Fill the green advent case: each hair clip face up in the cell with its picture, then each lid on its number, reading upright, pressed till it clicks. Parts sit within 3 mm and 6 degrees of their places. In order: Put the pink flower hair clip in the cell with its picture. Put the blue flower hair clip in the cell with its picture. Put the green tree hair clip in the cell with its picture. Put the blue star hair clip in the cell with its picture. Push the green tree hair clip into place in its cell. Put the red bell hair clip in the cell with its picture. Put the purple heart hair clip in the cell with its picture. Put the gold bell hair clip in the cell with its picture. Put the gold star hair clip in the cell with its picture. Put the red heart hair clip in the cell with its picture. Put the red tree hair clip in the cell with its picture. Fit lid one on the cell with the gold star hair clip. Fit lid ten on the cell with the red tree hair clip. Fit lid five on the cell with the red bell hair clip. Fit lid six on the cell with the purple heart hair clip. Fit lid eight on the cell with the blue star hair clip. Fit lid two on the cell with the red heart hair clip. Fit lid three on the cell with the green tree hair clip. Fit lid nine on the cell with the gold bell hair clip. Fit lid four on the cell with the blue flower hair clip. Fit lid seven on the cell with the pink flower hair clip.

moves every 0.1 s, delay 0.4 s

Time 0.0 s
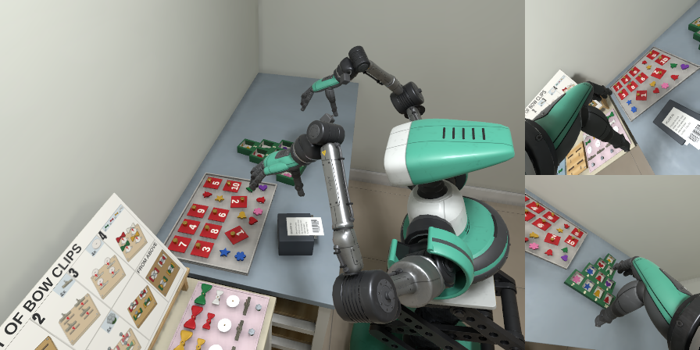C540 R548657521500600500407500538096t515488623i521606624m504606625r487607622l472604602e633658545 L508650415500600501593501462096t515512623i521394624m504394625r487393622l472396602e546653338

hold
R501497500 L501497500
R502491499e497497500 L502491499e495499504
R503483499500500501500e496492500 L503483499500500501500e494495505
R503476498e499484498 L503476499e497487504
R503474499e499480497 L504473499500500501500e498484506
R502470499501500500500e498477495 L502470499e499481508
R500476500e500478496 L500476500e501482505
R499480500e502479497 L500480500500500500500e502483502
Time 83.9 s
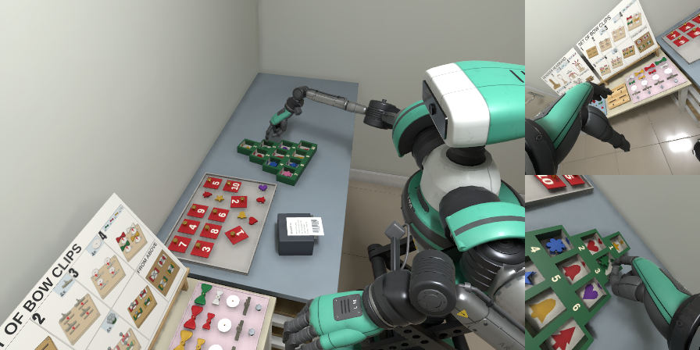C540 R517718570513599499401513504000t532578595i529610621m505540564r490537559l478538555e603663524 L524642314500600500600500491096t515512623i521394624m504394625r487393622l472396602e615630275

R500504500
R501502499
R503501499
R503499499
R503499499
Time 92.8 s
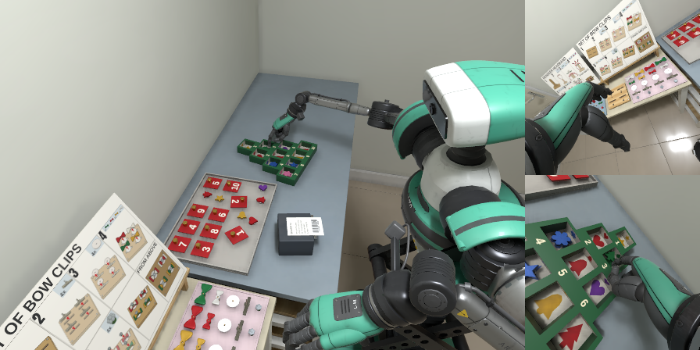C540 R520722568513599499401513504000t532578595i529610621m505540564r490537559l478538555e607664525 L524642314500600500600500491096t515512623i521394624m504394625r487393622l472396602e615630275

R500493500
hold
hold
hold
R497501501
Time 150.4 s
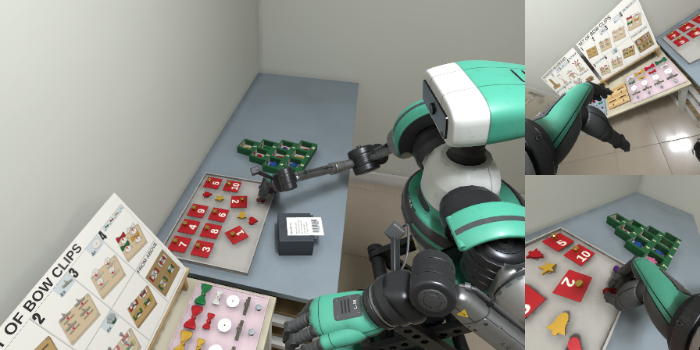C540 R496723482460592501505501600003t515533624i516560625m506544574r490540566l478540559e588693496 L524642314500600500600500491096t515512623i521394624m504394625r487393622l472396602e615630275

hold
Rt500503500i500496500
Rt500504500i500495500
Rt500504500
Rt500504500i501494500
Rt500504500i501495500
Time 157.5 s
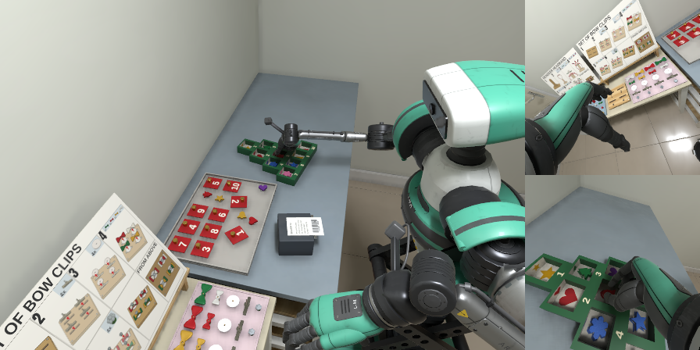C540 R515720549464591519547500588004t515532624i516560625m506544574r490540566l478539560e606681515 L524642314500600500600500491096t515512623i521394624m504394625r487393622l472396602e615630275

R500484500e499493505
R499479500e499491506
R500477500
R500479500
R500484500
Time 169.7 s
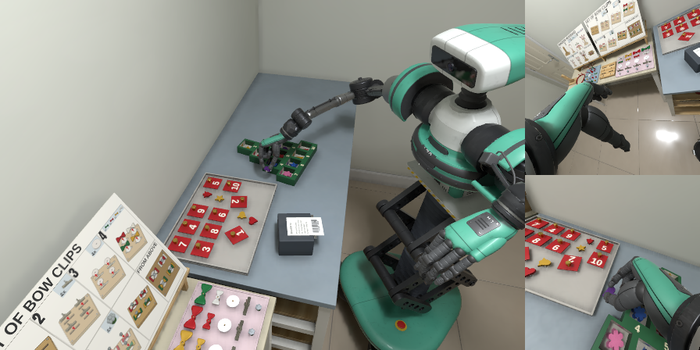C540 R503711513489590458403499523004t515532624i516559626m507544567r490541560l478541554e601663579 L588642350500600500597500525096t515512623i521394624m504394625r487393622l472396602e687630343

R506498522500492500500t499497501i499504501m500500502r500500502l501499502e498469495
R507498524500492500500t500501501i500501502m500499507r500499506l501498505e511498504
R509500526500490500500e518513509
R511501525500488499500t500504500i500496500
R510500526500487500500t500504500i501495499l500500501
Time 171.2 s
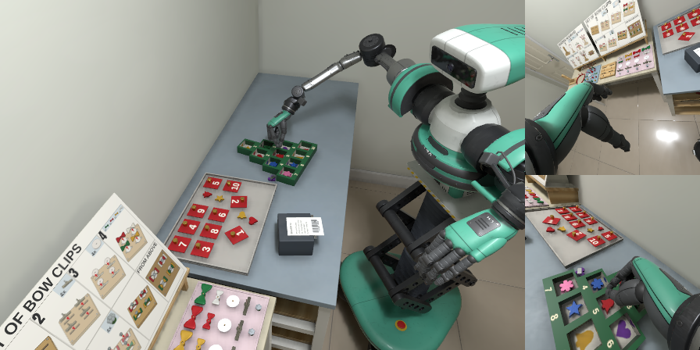C540 R515710545509590458403499476000t515541624i517552626m506543572r490540564l478539558e606628586 L588642350500600500597500525096t515512623i521394624m504394625r487393622l472396602e687630343

R500477500i499508500m500500502l500500501
R500485500r500500501
R500493500
R500497500
R500499500
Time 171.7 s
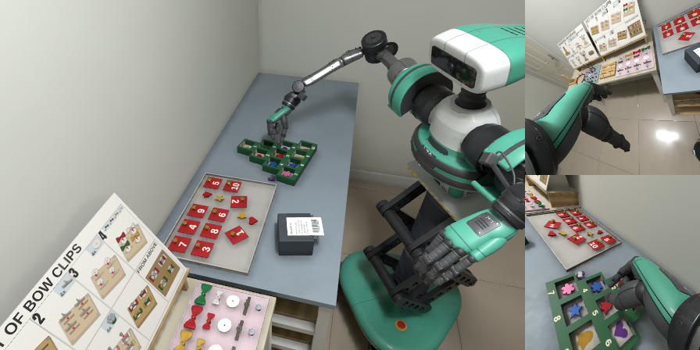C540 R515703545509591459403499476005t515532624i515561625m506543574r490540565l479539559e607624586 L588642350500600500597500525096t515512623i521394624m504394625r487393622l472396602e687630343

hold
R500500499t500501500i500499500
R499501496500498500500t500502500i500498500m500500499
R498503491500496500500t501506499i501494499m500500498r500500499l501500499
R495507483500493500500t500502500i500498500m500501500r500500501l501500500
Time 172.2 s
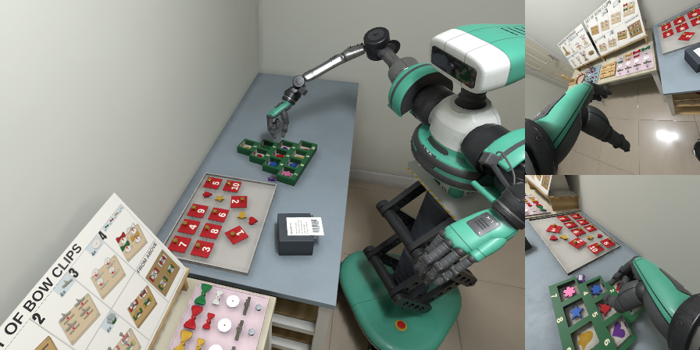C540 R515699545509591459403499476009t515529624i515564625m506543575r490540566l478539560e608622585 L588642350500600500597500525096t515512623i521394624m504394625r487393622l472396602e687630343

R492510474500489500500t500503499i500496499m500501500r500500499
R489513464500485500500t500498501i500501501m500500501r500500501
R487516457500483500500t500501500i500498500
R487521456500482499500t501506498i501494498m500500498r500500498l500500498
R488523459500482500500t500500501i500501500m499500500r500501500l500500501
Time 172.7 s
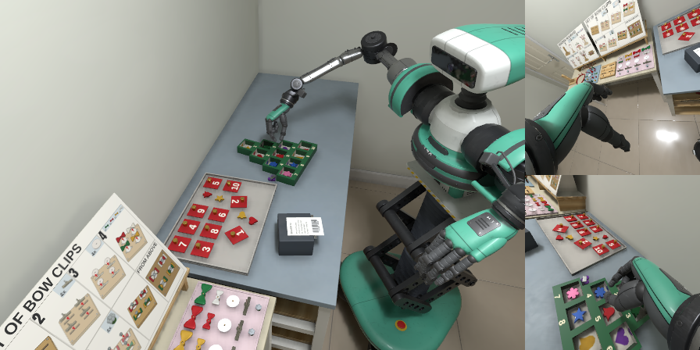C540 R514701540513591459405499468004t515533624i516560625m506544574r490540566l479539559e606625585 L588642350500600500597500525096t515512623i521394624m504394625r487393622l472396602e687630343

R491525468501484500500t500498501m500500501r500500501l500500501
R495525479501487500500m500500501r500500501l500500501
R498520490500492500500
R500514497
R500507500500499501500
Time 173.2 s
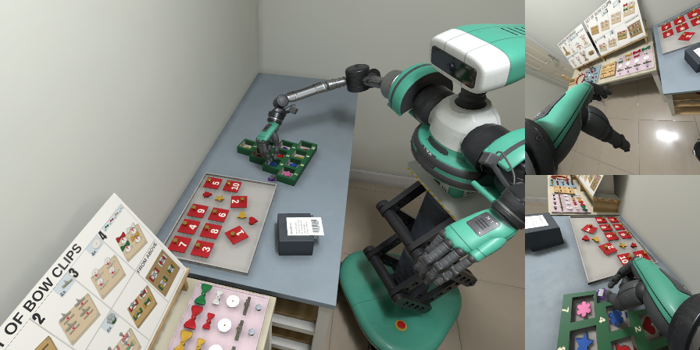C540 R508711519525590465420499441001t515535624i516558624m506544574r490540565l479539559e594653579 L587642350500600500597500525096t515512623i521394624m504394625r487393622l472396602e687630343

hold
R500500500
hold
hold
R501504500
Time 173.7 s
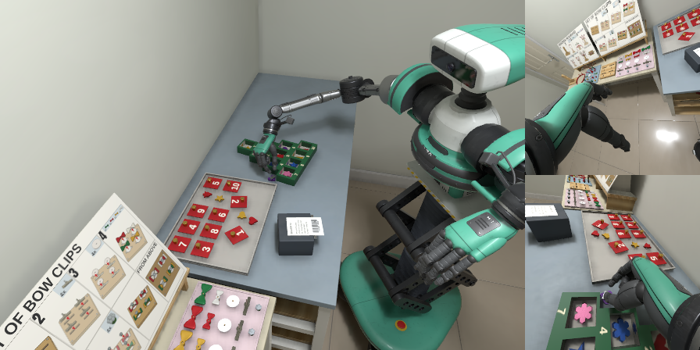C540 R507719516528591468426499432004t515533624i516561625m506544574r490540566l479539560e589663573 L588642350500600500597500525096t515512623i521394624m504394625r487393622l472396602e687630343

R502510499500499499500
R503513498500498499500
R503513498499498499500
R502511499
R501508500
R500504500
hold
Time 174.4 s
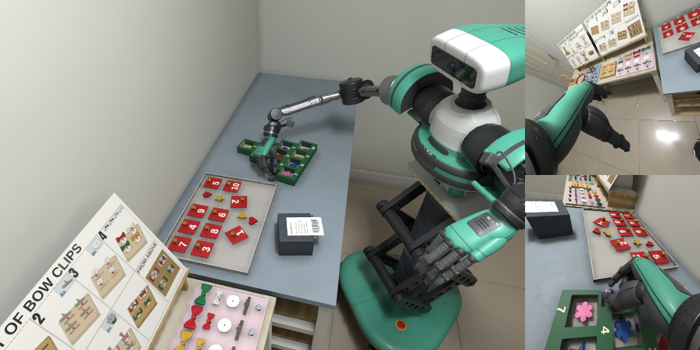C540 R508722515529590469427500432004t515533624i516561625m506544574r490540566l479539560e588664572 L588642350500600500597500525096t515512623i521394624m504394625r487393622l472396602e687630343

R500500500
hold
hold
Rt500505500i500496500
hold
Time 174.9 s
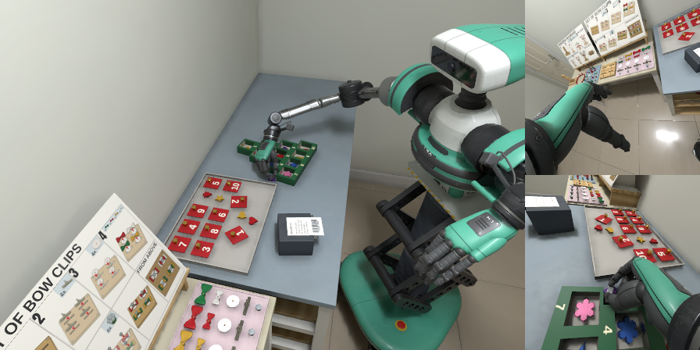C540 R508726515530590468428500431004t515533624i516561625m506544574r490540566l479539560e588666571 L588642350500600500597500525096t515512623i521394624m504394625r487393622l472396602e687630343

Rt499505500i500496500
Rt499505500i500495500
Rt499505500i500495500
Ri500500499
Rt500505498i501495498m500500499r500500499l500500499
Rt500506497i501493497m500500497r500500497l501500497
hold
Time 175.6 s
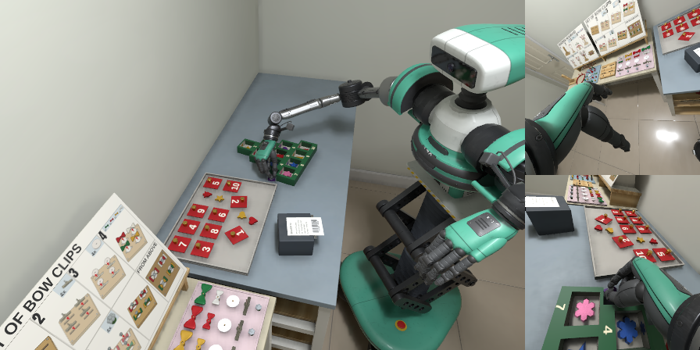C540 R508725515530590468428499431000t515538625i516557626m506544574r490540566l479539560e588666571 L588642350500600500597500525096t515512623i521394624m504394625r487393622l472396602e687630343

Rt500505498i501494498m500500497r500500497l501500497
Rt500506498i501493498m500500497r500500497
Rt500507498m500500497l500501498
Rm500500497r500501498
Ri501494498m500500497l500501499
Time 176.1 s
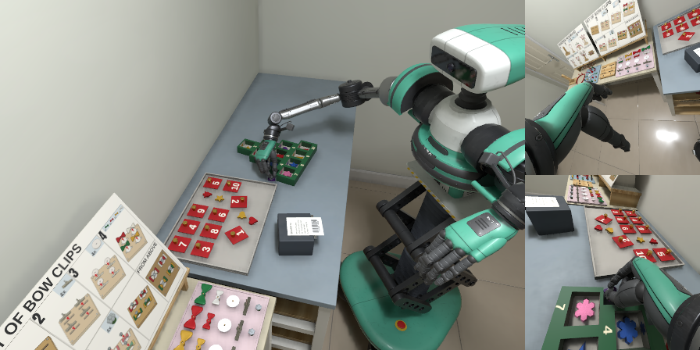C540 R508726515530590468428499431000t515537625i516557626m506544572r490540563l479539557e588666571 L588642350500600500597500525096t515512623i521394624m504394625r487393622l472396602e687630343

R500500500
R500499500t500506498m500500499r500501499
R500498500i501495498
R500495500m500500501
R500492500
R500488500t501505499r500500501
R500483500
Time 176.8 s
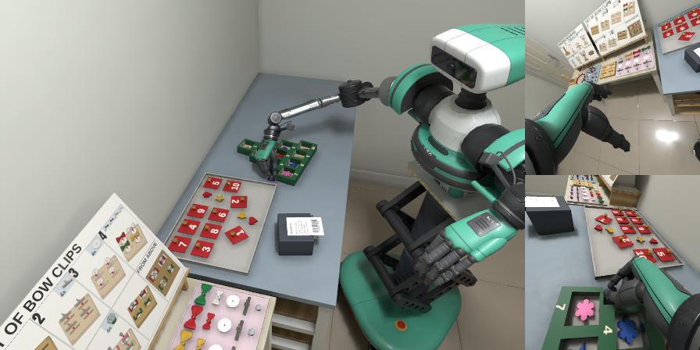C540 R508725515530590468428500431000t515537625i516556626m506544567r490541560l479540554e588666571 L588642350500600500597500525096t515512623i521394624m504394625r487393622l472396602e687630343

R500479500501500501500
R501477499503500503500
R501477498506501506500
R503478496510501509500
R506480492512501511500
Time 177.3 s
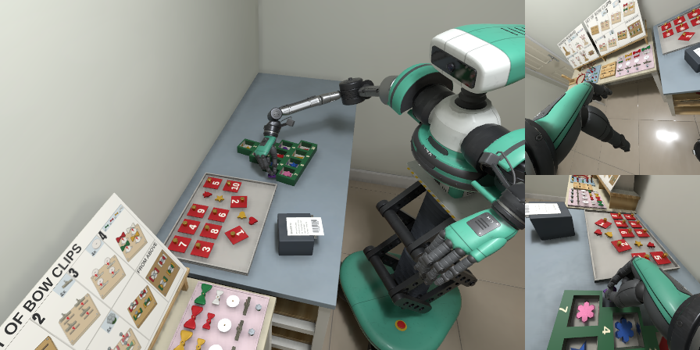C540 R508720515530590469428500431000t515537625i516556625m506544568r490541560l479540554e588664572 L588642350500600500597500525096t515512623i521394624m504394625r487393622l472396602e687630343

R510482488513501512500
R513485485514501512500
R514488484514501513500
R515491482514501513500
R516495481514501512500
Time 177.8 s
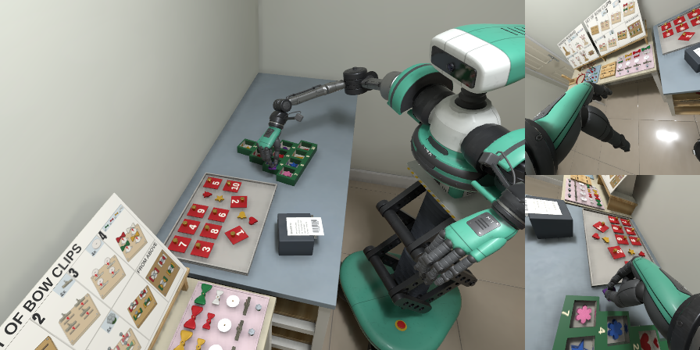C540 R510709513516597483427500432000t515537625i516556625m506544568r490541560l479540554e592656577 L588642350500600500597500525096t515512623i521394624m504394625r487393622l472396602e687630343

R516497481514501512500
R516499481514501512500
R516500481514502512500
R516501481515502513500e489519489
R515503481515501513500
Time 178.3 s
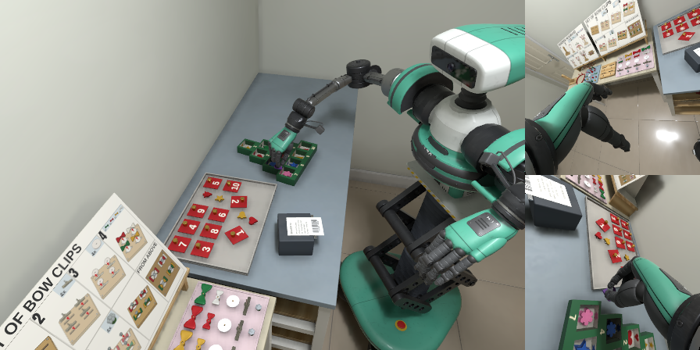C540 R517705505493599508425500434000t515537625i516556625m506544568r490541560l479540554e594649580 L588642350500600500597500525096t515512623i521394624m504394625r487393622l472396602e687630343

R515504481515501512500
R515506482515501512500
R515508482515502512500
R514512483515502512500
R512515485516501512500
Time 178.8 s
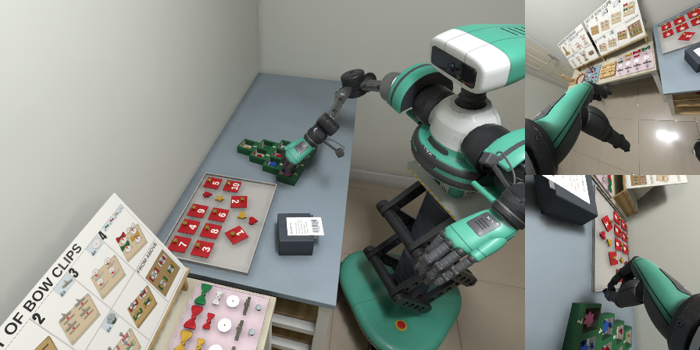C540 R524705496472590533424500436000t515537625i516556625m506544568r490541560l479540554e590658576 L588642350500600500597500525096t515512623i521394624m504394625r487393622l472396602e687630343

R510517489515501511500
R507518492514501510500
R504520496511501508500
R502523498506500505500
R501523500502500502500
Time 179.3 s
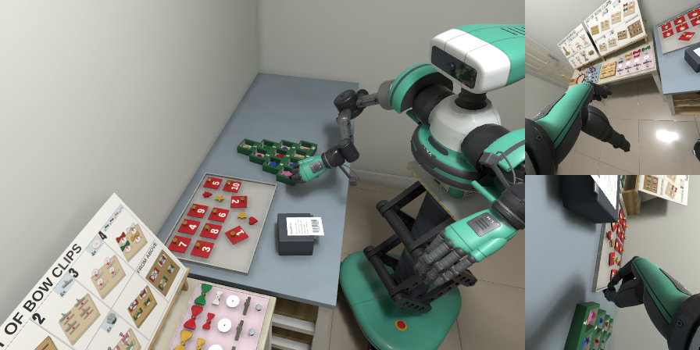C540 R530710489456570555422500438000t515537625i516556625m506544568r490541560l479540554e585674563 L588642350500600500597500525096t515512623i521394624m504394625r487393622l472396602e687630343

R500517501
R500511501
hold
hold
hold
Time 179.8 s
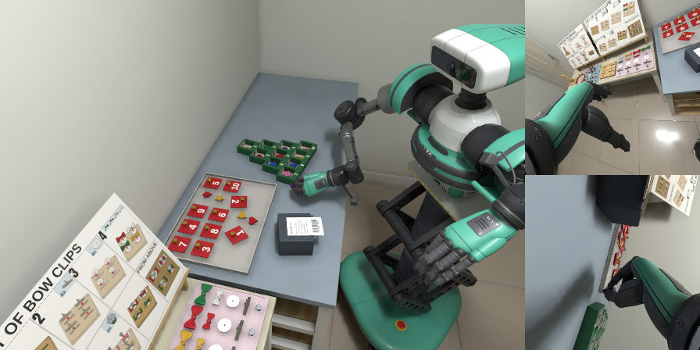C540 R532720488450558564421500439000t515537625i516556625m506544568r490541560l479540554e585682556 L588642350500600500597500525096t515512623i521394624m504394625r487393622l472396602e687630343

hold
R500504500
R501509500
R501510500
R501508501499500501500
R501506501e499498501
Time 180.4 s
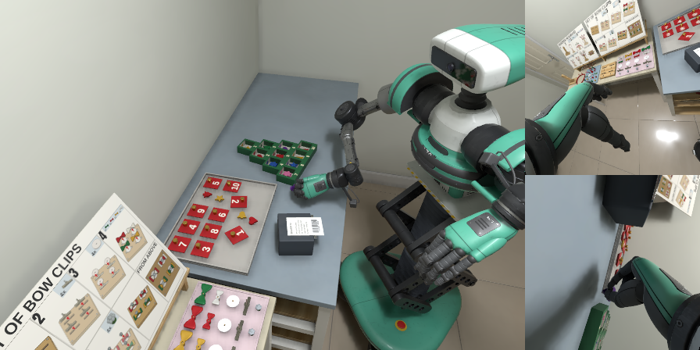C540 R532722488450558564421500439000t515537625i516556625m506544568r490541560l479540554e586683556 L588642350500600500597500525096t515512623i521394624m504394625r487393622l472396602e687630343

R501505500
R501503498
R502502497
R503502497
R503502497
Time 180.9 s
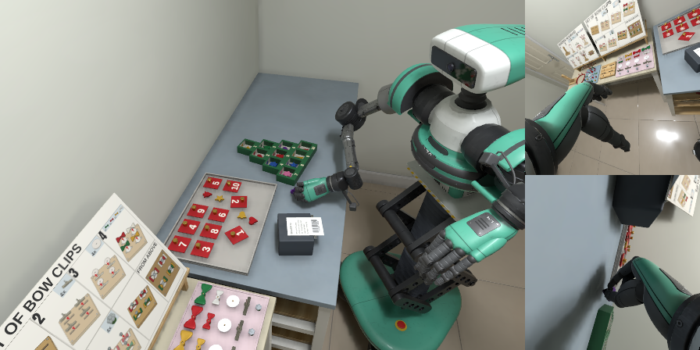C540 R532727488450558564421498439000t515537625i516556625m506544568r490541560l479540554e586683555 L588642350500600500597500525096t515512623i521394624m504394625r487393622l472396602e687630343

R502503498
R502503498
hold
hold
hold
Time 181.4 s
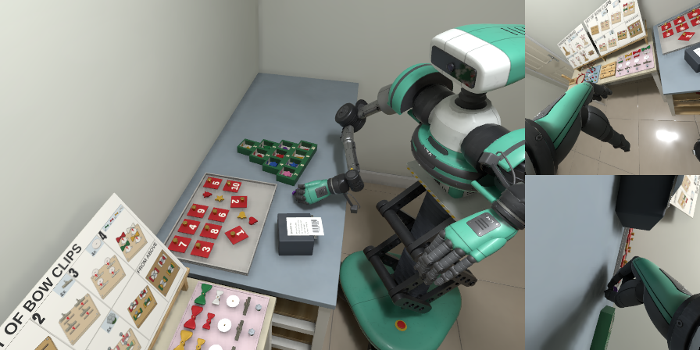C540 R533728486450558564421498439000t515537625i516556625m506544568r490541560l479540554e586684554 L588642350500600500597500525096t515512623i521394624m504394625r487393622l472396602e687630343

Rt501504498i500496499m500500501l500500501
Rt501499499i500502500m500499503r500500502l500500502
Rt500492500i499508500m500499504
Rt500490500i499510500m500499504l500500502
Rm500500503r500500502l500500502
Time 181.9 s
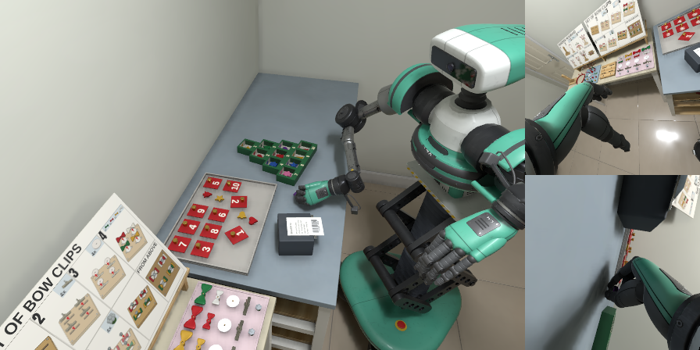C540 R533729486450559564421498439000t515537625i516556625m506544568r490541560l479540554e586685554 L588642350500600500597500525096t515512623i521394624m504394625r487393622l472396602e687630343

Rm500500502
Rm500501502r500500502
Rl500500501
Rr500499501
Rr500499501
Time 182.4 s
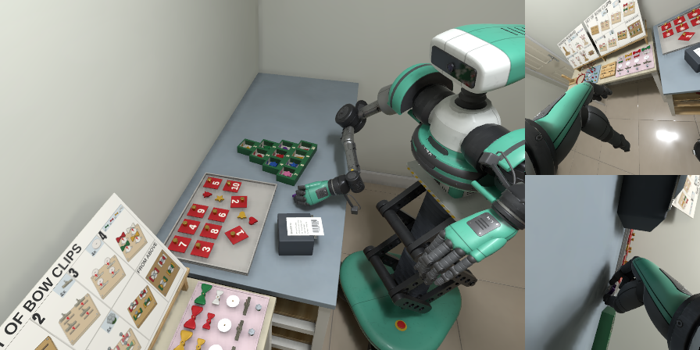C540 R533729486450559564421498439011t515528624i515566625m507543573r490541563l478540558e586685554 L588642350500600500597500525096t515512623i521394624m504394625r487393622l472396602e687630343

Rl501499501
hold
Rr500500501
R501498499
R502496498
R504492495
R507488491
R509483488
R510480486
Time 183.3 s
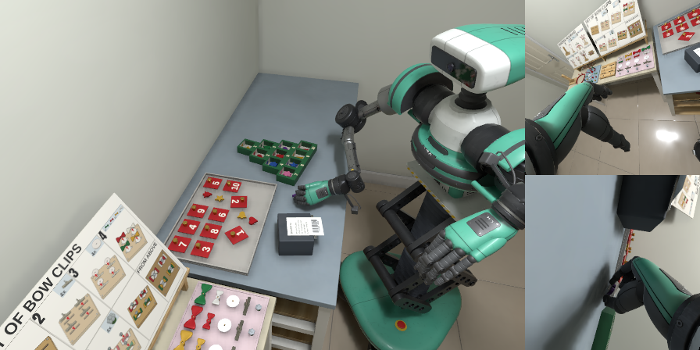C540 R534728486450559564421498439013t515527624i515567625m507544574r490540566l479539560e586685554 L588642350500600500597500525096t515512623i521394624m504394625r487393622l472396602e687630343

R511480486
R510481487
R507486491
hold
R501499499
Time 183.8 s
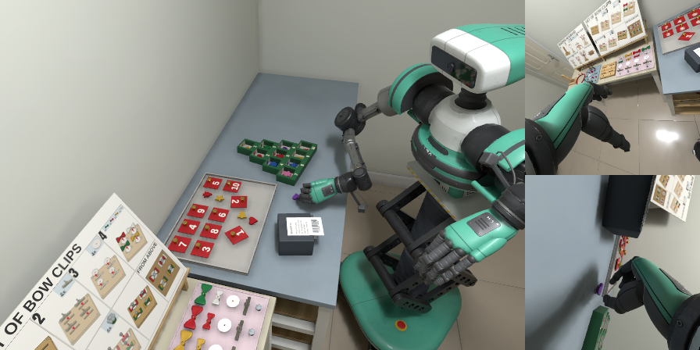C540 R538720480450559563421498439013t515527624i515567625m507544574r490540566l479539560e585686550 L588642350500600500597500525096t515512623i521394624m504394625r487393622l472396602e687630343

hold
hold
R500499501499500499500t500502500i500497500
R499499501497501497500t501507499i501493499m500500498r500500498l500500499
R498499502494502495500t500502500i500497500m500499500r499500500l500499500
R496499503491503494500t500499500i500501500l500500501
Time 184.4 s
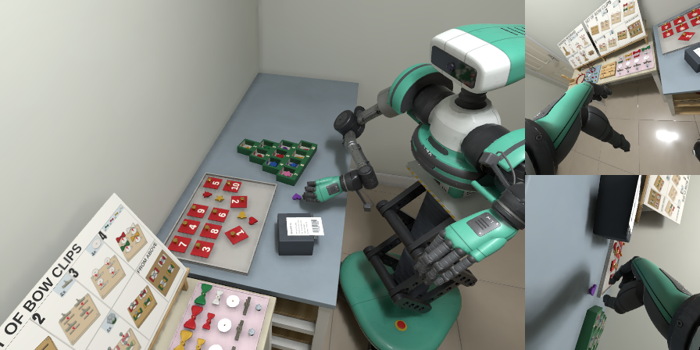C540 R540716477450559564421498439013t515527624i515567625m507544574r490540566l479539560e584688546 L588642350500600500597500525096t515512623i521394624m504394625r487393622l472396602e687630343

R495498504488503492500m500500501r500500501l500500501
R494498505486504491500e501492513
R494498506485505490500
R493498506485505490500
R494498506484504490500
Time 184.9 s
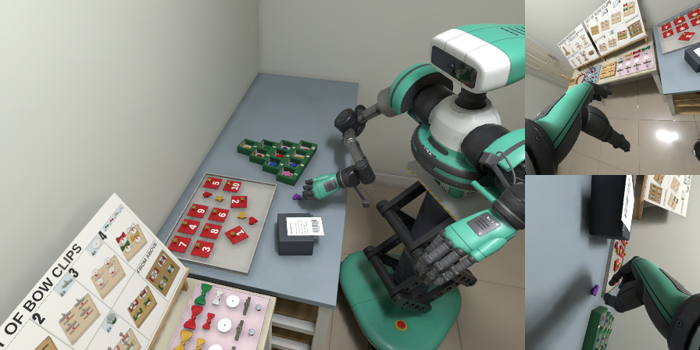C540 R539716478456568559419499441009t515529624i516564625m507543574r490540566l479539560e585687548 L588642350500600500597500525096t515512623i521394624m504394625r487393622l472396602e687630343

R494498506484504490500
R494498507484505491500
R493498507484505491500
R494499507483504491500
R494499507483504492500
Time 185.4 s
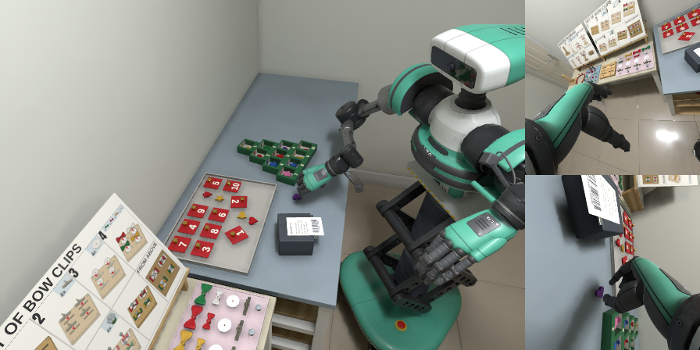C540 R537716480474588540415499448011t515528624i516565625m507544574r490540566l479539560e587683556 L588642350500600500597500525096t515512623i521394624m504394625r487393622l472396602e687630343

R494499507483505492500
R494500507483505492500
R494500507483505492500
R494501507483504493500
R494501507483504493500
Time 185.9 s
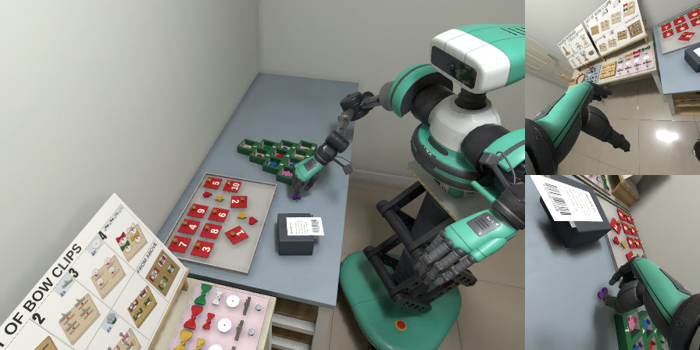C540 R535716482492599513411499455011t515528624i516565625m507544574r490540566l479539560e591678565 L588642350500600500597500525096t515512623i521394624m504394625r487393622l472396602e687630343

R495501507483505493500
R495502506483505494500
R496503506484504495500e508483512
R496503505486504495500
R497503504489503496500
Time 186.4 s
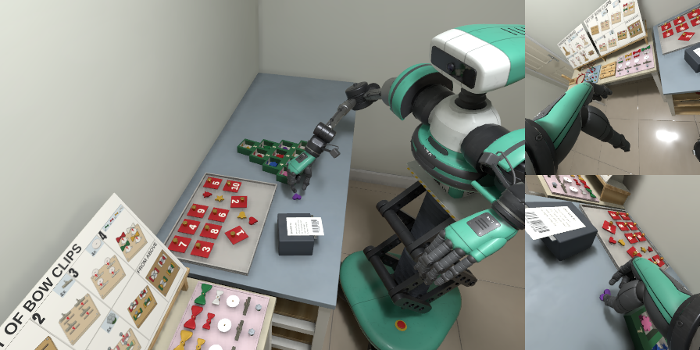C540 R532716485506598483407499463011t515528624i516565625m507544574r490540566l479539560e597670574 L588642350500600500597500525096t515512623i521394624m504394625r487393622l472396602e687630343

R499505502493502498500
R500506501
R501504500499500500500
hold
hold
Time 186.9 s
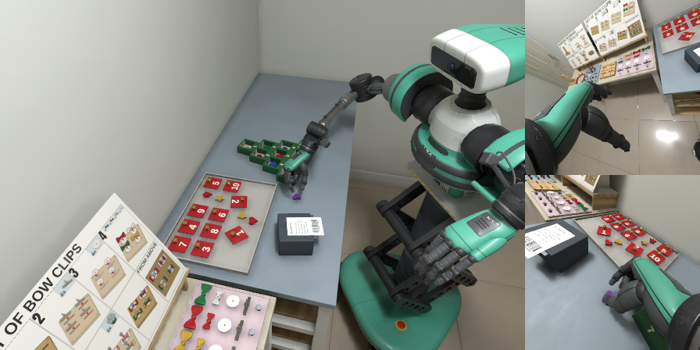C540 R530717486513590459405499470011t515528624i516565625m507544574r490540566l479539560e601664579 L588642350500600500597500525096t515512623i521394624m504394625r487393622l472396602e687630343

R500506500
R500511500501501499500
R501514500501502499500
R500513500
R501511500
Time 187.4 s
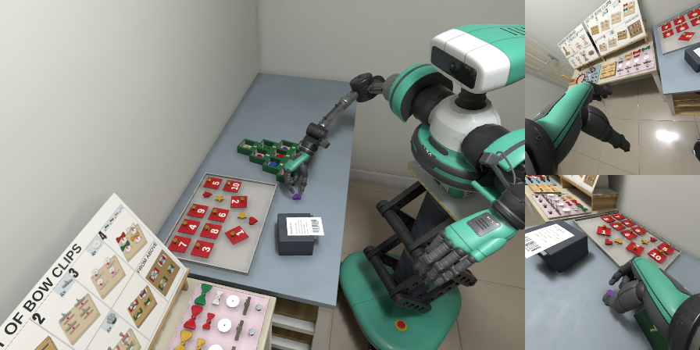C540 R530719486512590458405499470011t515528624i516565625m507544574r490540566l479539560e602664579 L588642350500600500597500525096t515512623i521394624m504394625r487393622l472396602e687630343

R500507501
R500504501
R500502500
Ri499501500
hold
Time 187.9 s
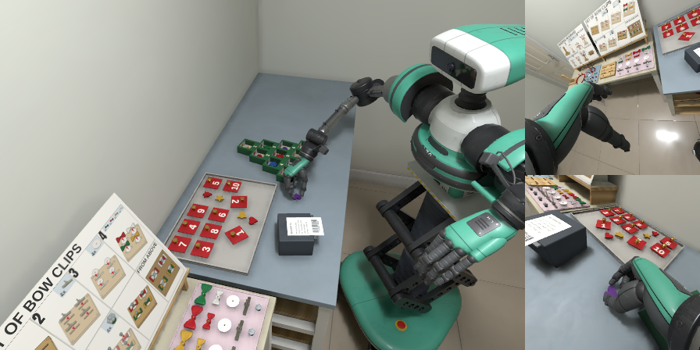C540 R531725486513590458404500472011t515528624i516565625m507544574r490540566l479539560e602668578 L588642350500600500597500525096t515512623i521394624m504394625r487393622l472396602e687630343

hold
Rt499504500i500496500
hold
Ri501495500
Rt500505500i501494500
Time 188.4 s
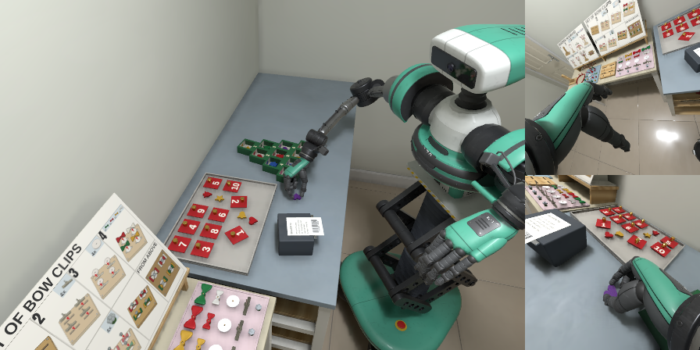C540 R530726486512590458404500472011t515528624i515565625m507544574r490540566l479539560e602668577 L588642350500600500597500525096t515512623i521394624m504394625r487393622l472396602e687630343

Rt499505500i500499500
Rt499504500
Rt499503499i500494498m500500499r500500499l500500499
Rt499505498i501491498m500500497r500500497l501500497
hold
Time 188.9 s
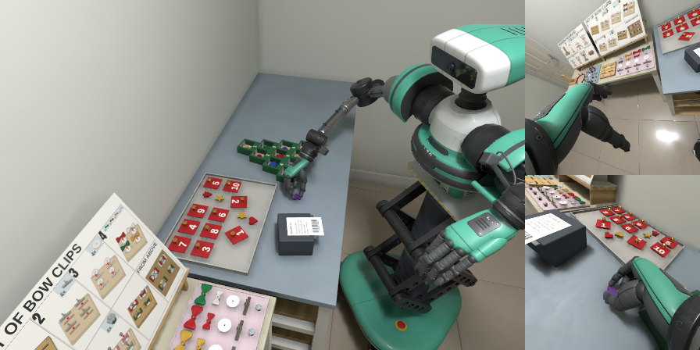C540 R530726486512590458404500472006t516532625i516562626m507544574r490540566l479539560e602668577 L588642350500600500597500525096t515512623i521394624m504394625r487393622l472396602e687630343

Rm500500497r500500497l501500497
Rm500500497r500500497l500500497
hold
Rm500500497r500501498l500501498
hold
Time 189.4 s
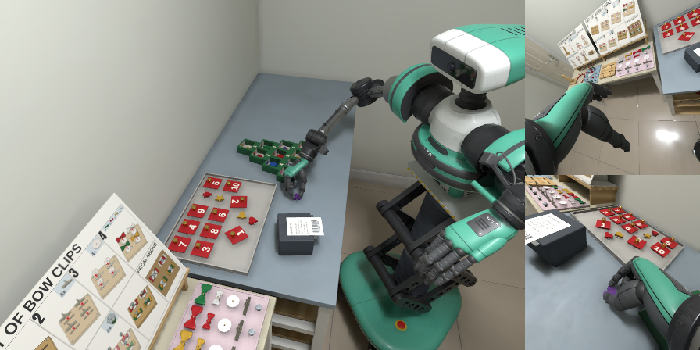C540 R530725486512590458404500472006t516531625i515561626m507544572r490540563l479539557e602668577 L588642350500600500597500525096t515512623i521394624m504394625r487393622l472396602e687630343

R501501500
R501500500m500500498r499501498l500501499
R501499500
R500496500
R500492500t500505499i501494498r500500501
R500487500m500500501l501499501
R500483500
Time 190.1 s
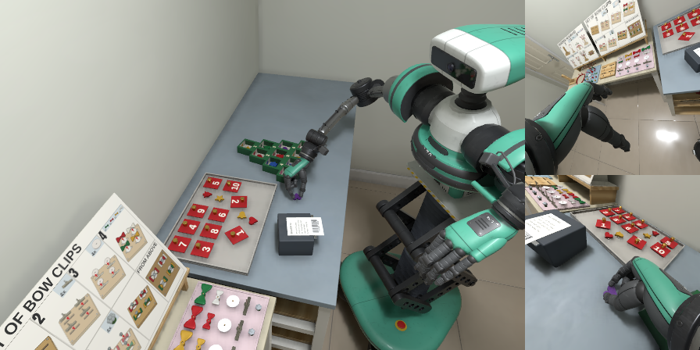C540 R530725486512590458404500472006t516531625i515561626m507544567r490541560l479540554e602668577 L588642350500600500597500525096t515512623i521394624m504394625r487393622l472396602e687630343

R500480502500503500500
R499479505500508500500
R500482510500512500500
R499485517500516500500
R499489522500518500500
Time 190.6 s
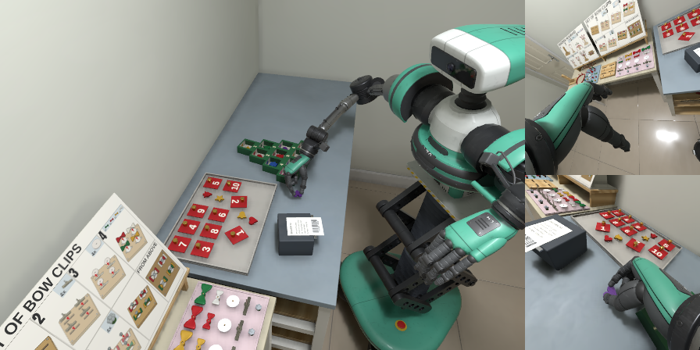C540 R531721486512590458404500472007t515530625i516560626m507544567r490541560l479540554e602665578 L588642350500600500597500525096t515512623i521394624m504394625r487393622l472396602e687630343

R498492525500519500500
R499494525500519500500e506477507
R499496524500518500500e512493505
R499497524500518500500e518509503
R499498526500519500500t501507498i501494498e521517501
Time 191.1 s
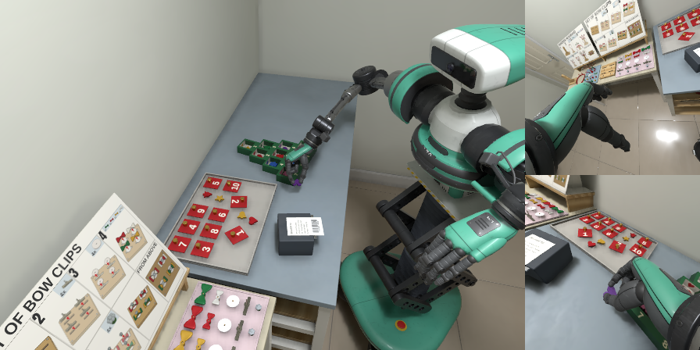C540 R530712493503590457400500494007t515530625i516560626m507544567r490541560l479540554e604656583 L588642350500600500597500525096t515512623i521394624m504394625r487393622l472396602e687630343

R499498527501519500500
R499499527501519500500m500500499r500500499
R499499526500519500500i501493498l500501499
R499500525500519500500
R499500525500519500500e507509497
